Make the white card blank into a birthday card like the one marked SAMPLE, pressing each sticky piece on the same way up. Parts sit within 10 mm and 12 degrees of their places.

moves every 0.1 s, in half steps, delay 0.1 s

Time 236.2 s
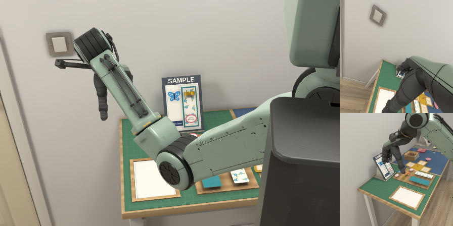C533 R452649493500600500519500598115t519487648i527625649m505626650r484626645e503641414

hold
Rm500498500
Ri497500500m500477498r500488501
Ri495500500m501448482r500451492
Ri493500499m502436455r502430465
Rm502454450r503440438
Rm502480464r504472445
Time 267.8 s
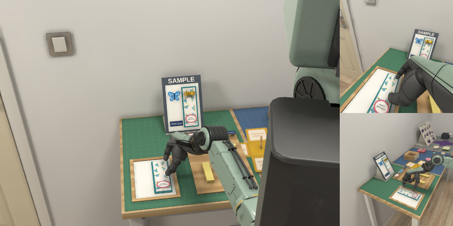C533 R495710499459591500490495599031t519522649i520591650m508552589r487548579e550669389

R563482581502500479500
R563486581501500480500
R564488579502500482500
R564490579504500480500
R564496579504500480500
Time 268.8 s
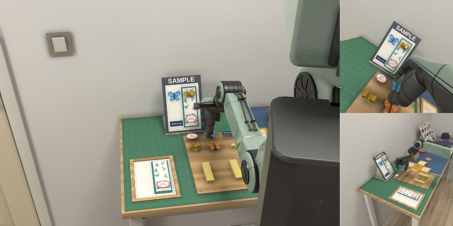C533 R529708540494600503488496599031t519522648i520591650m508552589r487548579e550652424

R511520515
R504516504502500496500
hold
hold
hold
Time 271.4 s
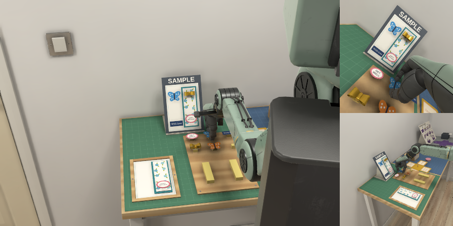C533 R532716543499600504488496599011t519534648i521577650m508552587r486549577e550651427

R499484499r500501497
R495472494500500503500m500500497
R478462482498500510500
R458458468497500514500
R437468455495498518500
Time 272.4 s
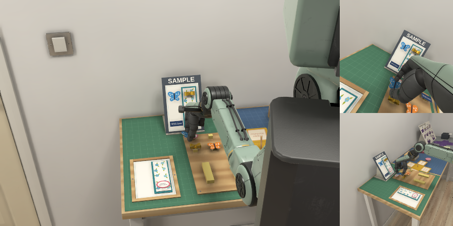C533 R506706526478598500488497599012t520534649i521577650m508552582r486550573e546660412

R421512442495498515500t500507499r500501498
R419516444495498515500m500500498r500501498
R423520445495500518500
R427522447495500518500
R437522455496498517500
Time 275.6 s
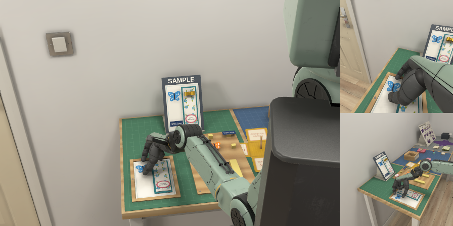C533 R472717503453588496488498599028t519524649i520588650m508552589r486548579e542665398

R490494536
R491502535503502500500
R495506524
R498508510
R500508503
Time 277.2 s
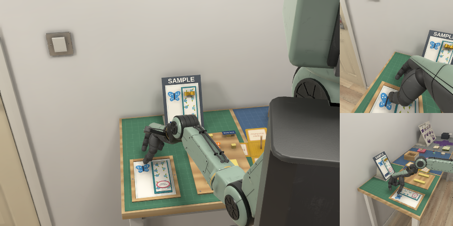C533 R476712514457590499489495599027t518525648i520588650m508553589r486548579e541662405

R586458538502500485500
R592464541502500485500
R593468543502500485500
R593470543501500486500
R594474541501500486500
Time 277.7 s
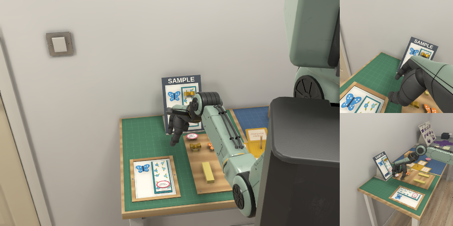C533 R501702525470595501489495599027t519525648i520588650m508553589r486548579e546659412

R594478541502500485500
R596482543502502485500
R596486543502502485500
R596492543501500483500
R594504541501500483500
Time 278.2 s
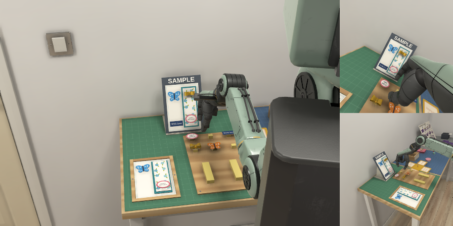C533 R528697536484599503489495599027t519525648i520588650m508553589r486548579e553654421

R590516540504500483500
R572534532502500485500
R550546522501502486500
R528550513502502490500
R510548505503500494500
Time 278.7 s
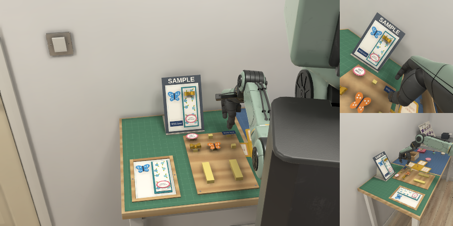C533 R549705545497600503488497599027t519525648i520588650m508553589r486548579e558650428

R500536500
R499522499
R499510499
hold
hold
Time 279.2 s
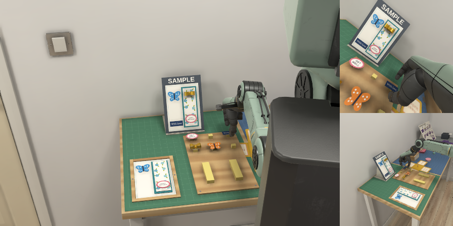C533 R549712545499600504488496599027t519525648i520588650m508553589r486548579e557650427

hold
R500512500t500503501i500495500
R500522500t500504501i500494500
R500520500t500504500i500494500
R499514501i500498500
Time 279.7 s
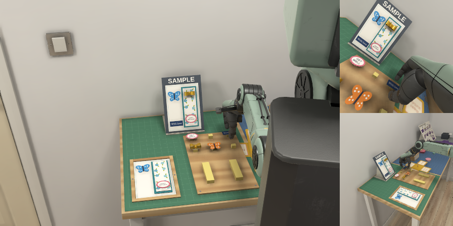C533 R549715545499600504488496599021t519528649i520583650m508553589r486548579e557650428

Rt500505499i500494499m500500499r500500499
Rt500501500i500498500m500500501r500500501
Ri500498500m500500501
Rt500504499i500496499m500500499r500500499
Rt500501500i500498500m499500500r501500500
Rt500504500i501495500
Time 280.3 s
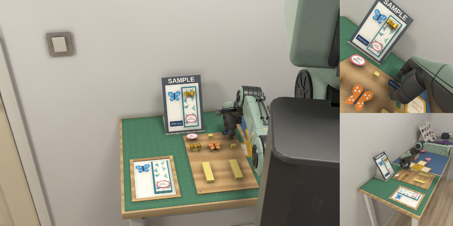C533 R549716545499600504488496599014t520532648i520578650m508553589r486548579e557650428

Rt500506501m500500501r500500501
Rt500509500i501495500
Rt500504500i500495500
Ri500499499
Rt500505498i500495498m500500498r500500498
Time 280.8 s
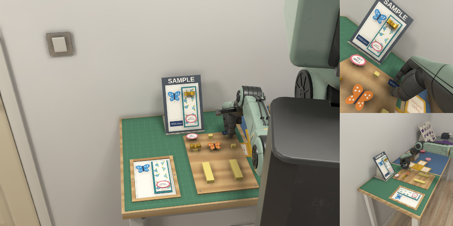C533 R549716545499600504488496599007t519537649i521574651m508552590r487548580e557650428

Rt501506498i501495498m500499496r500500496
Rt501507498i501494499
Rm500500496r500500496
Rm500500496r500500497
Rt500505499m500500496r500500497
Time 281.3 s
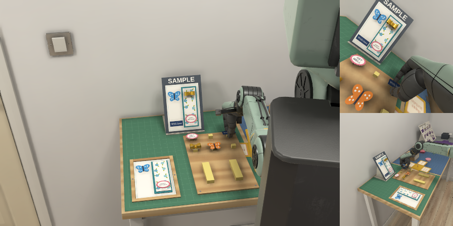C533 R549716545499600504488496599005t520538648i521573650m508552585r487548575e557650428

Rm500500496r500501497
R500498500
R501486499m500501497r500501497
R500468497
R489450488498500504500
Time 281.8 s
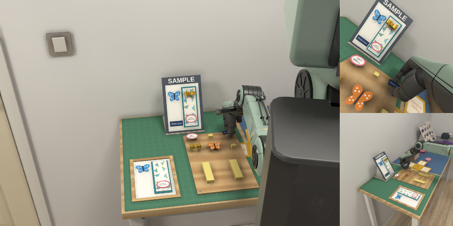C533 R549714545499600504488495599006t519538649i521573650m508553579r487549571e557650427

R476440476498500507500m500501499r500501499
R457446458497500508500
R439460442497500511500
R430476432497500511500
R425488430497500511500
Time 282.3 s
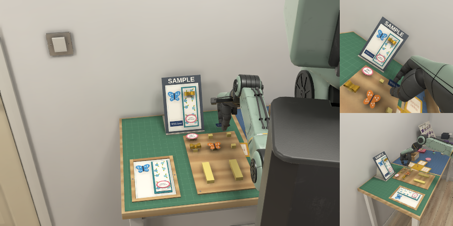C533 R538701535491600503489496599007t519538649i521573650m508554578r487550569e554658416

R425498430495500513500
R425504430495500513500
R427508429497500511500
R428510430498500510500
R428512430497500508500
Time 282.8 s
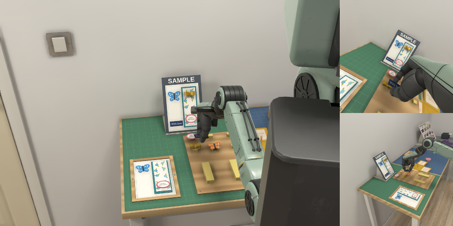C533 R517701515482598501490497599007t519538649i521573650m508554578r487550569e550665401

R427514431495500510500t502506498
R427518431497500511500
R430520432497500511500
R430522432497500511500
R431524433497498511500
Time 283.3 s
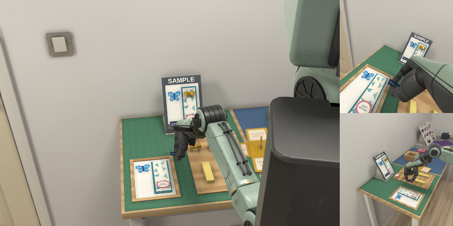C533 R497705496473596499490498600006t520538648i521573650m508554578r487550569e548669387

R432526435497498511500
R435528437497500511500
R444528448498500510500
R455528457498500510500
R469528469497500508500
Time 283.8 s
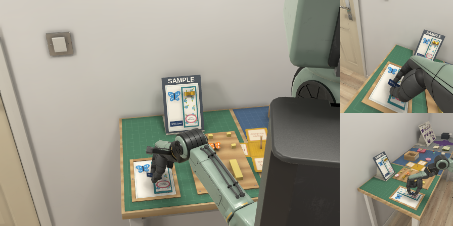C533 R479712480464593497490499600006t520538648i521573650m508554578r487550569e550671377

R481528479498500507500
R491520490500500506500
R496512496
R500506500t500505499
hold
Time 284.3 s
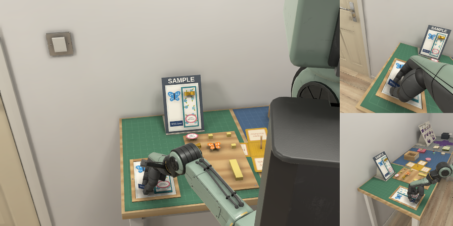C533 R475718476460592496490500600006t520538648i521573650m508554578r487550569e550671375

hold
hold
R500500500t500503499i500497499
Rt501500500i500501500
R500502500t500499500
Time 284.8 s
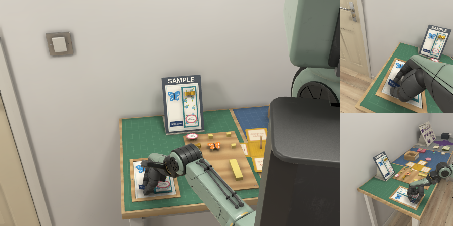C533 R475718476460592496490500600007t520537648i521573650m508554578r487550569e550671375

Ri500501500
R500500500t500499500i500501500
Rt500498500
Rt500495500i499505500m500500501r500500501
Rt500494500i499507500m500498504r500499505
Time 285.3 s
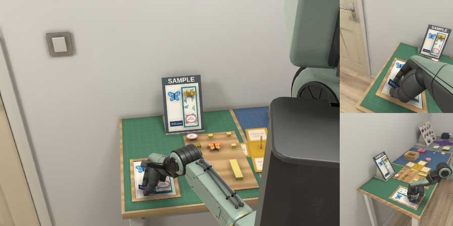C533 R475718476460592496490500600012t520534648i521576650m508554578r487550569e550671375

Rt500496500m500499504r500499507
Rm500497506r500499507
R500498500m500498505r500499505
R500492503503502500500m500499504r500499503
R500488506506502500500m500500503
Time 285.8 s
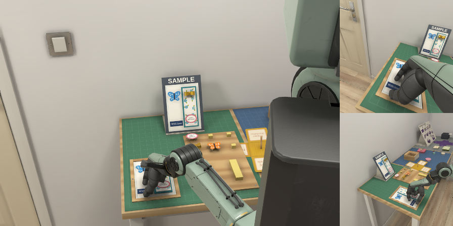C533 R475718476460592497491499600017t520530648i520582650m508551586r487548578e550671375

R498488515506502500500m500501502r500500501
R495492527m500501502
R494498529503502500500
R495504524m499501502
R497508514
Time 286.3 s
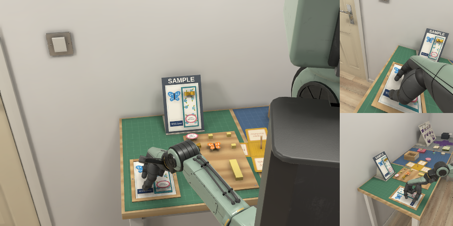C533 R474716482460592501492496600018t520530648i520582650m508552589r487548579e548670379

R500510506
R501510501
R500508500
hold
hold
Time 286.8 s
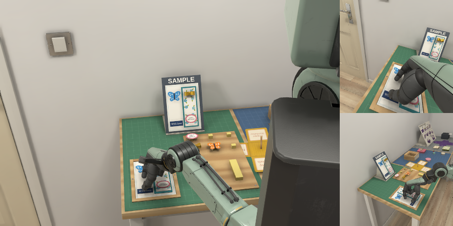C533 R474718483460592501492496600018t520530648i520582650m508552589r487548579e548670379

R504492504500500497500t499500501
R511478512502502493500
R527464530502502490500
R546460545502502485500
R561462561501502483500
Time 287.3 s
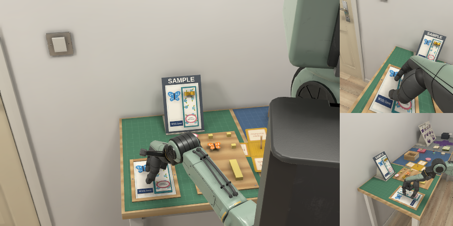C533 R480711489467594502493495600018t520530649i520582650m508552589r487548579e547670383

R570468571499502482500
R574476576501502480500
R574478576502502482500
R576482574502502482500
R574486573502502482500
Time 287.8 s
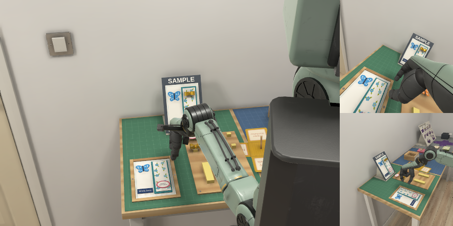C533 R501705509483599503494496600018t519530649i520582650m508552589r487548579e545666398

R566494567502502482500
R555502558501502483500
R542510543502502485500
R528516528502502487500
R515520513500502492500
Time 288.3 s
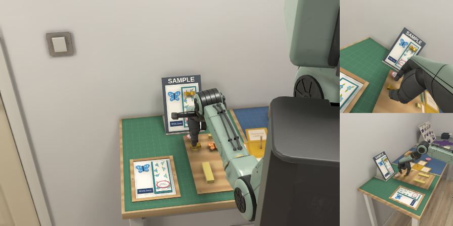C533 R516706523498600504495496600018t519530649i520582650m508552589r487548579e545661409

R505516506502502496500
hold
hold
R499500499
hold
R500504500t500504500i500497500
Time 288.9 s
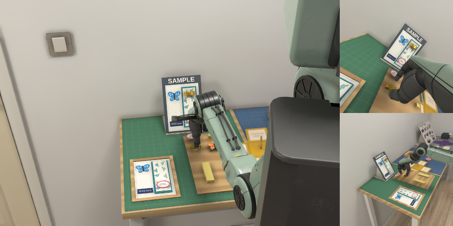C533 R516708524500600504496496600018t519530649i520582650m508552589r487548579e545661409

R500520500t500507500i500494500
R500534500
R500528500t500506500i500494500
R500512500t500506500i501494500
Rt500506500i501494500
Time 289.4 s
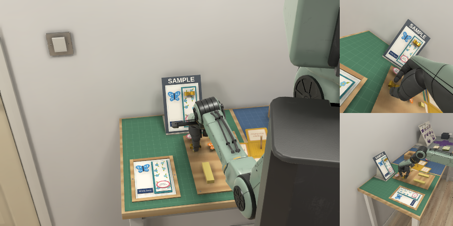C533 R516714524500600504496496600006t520539649i521574651m508552590r487548579e545661409

Rt500501499i501494500
Ri500494500
Rt500505499i500497499
Rt501509498i501496498m501500497r500500498
R500498500t501510498m501500496r500500496
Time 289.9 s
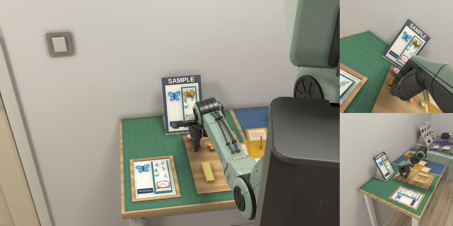C533 R516714524500600504496496600000t520542649i521570650m508552589r487548579e545661409

Ri501495498
Rt500506499m500500496r500500496
Rt500505499m500500496r500500497
Rm500500496r500501497
R500498500
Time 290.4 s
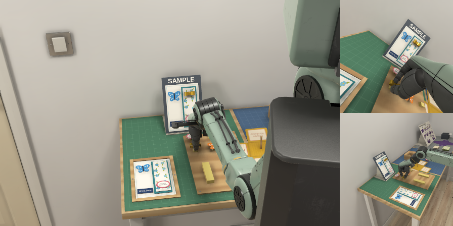C533 R516714524500600504496496600000t519544649i522570650m508552582r487549573e545661409

R497486497m500501498r500501498
R490474492
R470472482
R448474469497500500500
R430484458
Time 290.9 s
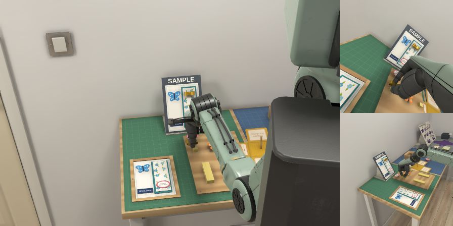C533 R510708520499600504496496600000t519544649i522569650m508553581r487550571e543662407

R422496452497500500500
R422508452496502498500
R426514454
R435518462496500501500
R448524469
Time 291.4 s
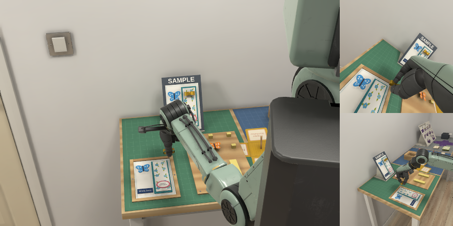C533 R489710508500600501497499600000t519544649i522569650m508553581r487550571e536662402

R467528481
R482530489
R493522495
R499512499
hold
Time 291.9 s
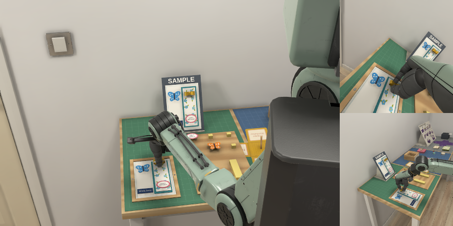C533 R484716505500600500497500600000t519544649i522569650m508553581r487550571e535662401

hold
hold
R500502500t500502499i500498499
Rt500499500i500499500
Ri500501500
Ri500501500
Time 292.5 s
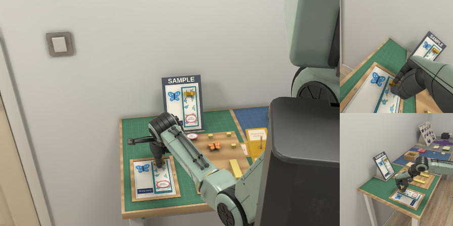C533 R484717505500600500497500600000t519542649i522570650m508553581r487550571e535663401

Rt500499500i500501500
Ri500502500
Rt500494500i499505500m500500501
Rt500493500i499507500m500500503r500499504
Rr500499506
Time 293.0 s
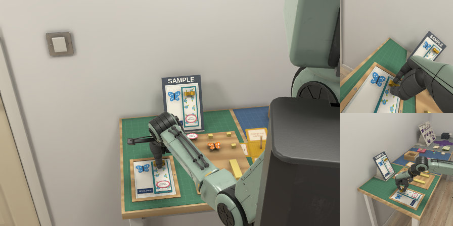C533 R484717505500600500497500600008t519538649i521575650m508553582r487549572e535663401

Ri499502500m500500503r500499506
Rt501504500i500499500m499499507r500500505
R500492500t500507500i500496500r500500503
R500484500
R500484500t500505500i500496500m500500501
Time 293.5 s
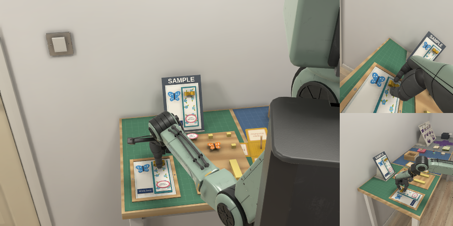C533 R484715505500600500497500600004t519541649i521575650m508552590r487549579e535662401

R500488500t500505500i500496500
R500492500t500505500i500496500
R500496500t500505500i501495500
Rt500505500i501495500
R500502500t500504500i501495500
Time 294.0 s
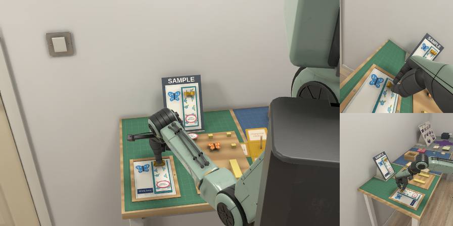C533 R484713505500600500497500600000t520548649i522568650m508552590r487549579e535662401

R500504500i500495500
R501508499i500495500
R501508499t500505498i500496498m500500499r500500499
R500508500t501506498i501495498m500500496r500500497
R500508500499502499500r500500496
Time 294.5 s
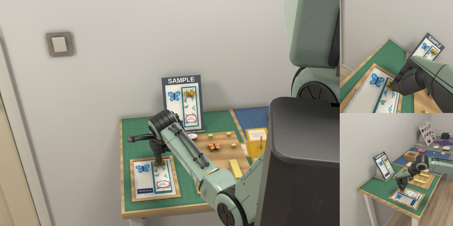C533 R484715505500600500497499600000t519550649i522565650m508552588r487549578e535662401

R500510500t501506498i501494498m500500496
Rm500500496r500500497
Rm500500496r500500497
Rm500500497r500501497
Rm500501497
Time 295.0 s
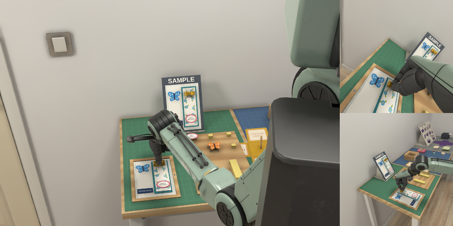C533 R484715505500600500497500600000t519550649i522564650m508552582r487549573e534662402

Ri501495499r500501498
R501504499t500495501i499505501m500500501r500500501
R501500499t500476501i498520501m500499506r500499505
R501488499t501469501i498532500m500500507r500499507
R501472499t500471500i498526500m500502504r500499506
R507456499500498500500t500481499i499519499m500500503
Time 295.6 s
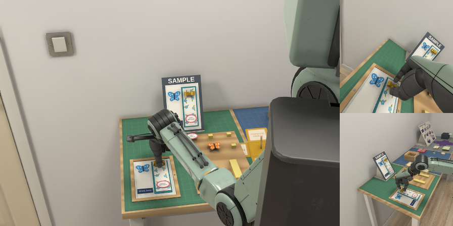C533 R484713505500600500497500600026t520526650i520588651m508553586r487549578e534662401

R518444499500496500500m500499503
R545438499500496500500i500504499
R572440496500494500500
R580452495499492501500
R575466494499494501500
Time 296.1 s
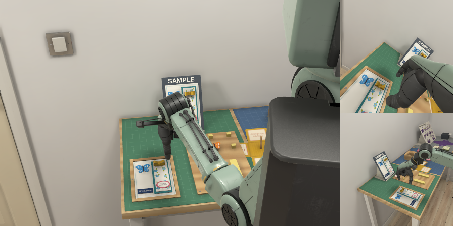C533 R496698504500600501493499600045t520512649i520600650m508552590r487548580e541664399

R564476496499496499500
R550484498499496499500
R535488500499496499500
R523492498500496500500
R513496499
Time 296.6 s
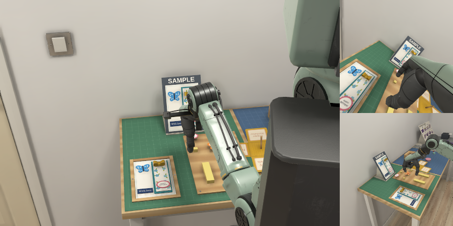C533 R510692503500600500489500599045t520512649i520600650m508552590r487548580e546666398

hold
hold
hold
hold
hold
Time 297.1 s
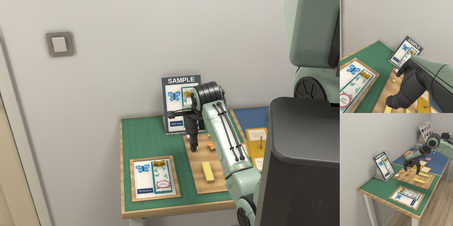C533 R511692503500600500488500599045t520512649i520600650m508552590r487548580e546666398

hold
hold
hold
hold
hold
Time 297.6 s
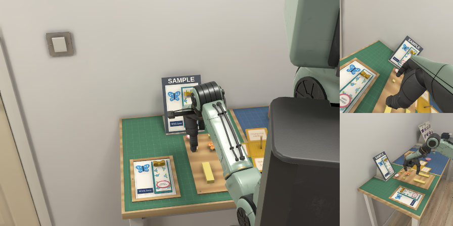C533 R511692503500600500488500599045t520512649i520600650m508552590r487548580e546666398

hold
hold
hold
hold
hold
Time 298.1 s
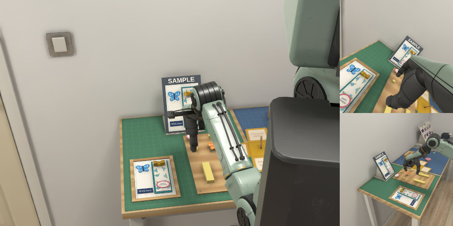C533 R511692503500600500488500599045t520512649i520600650m508552590r487548580e546666398

done
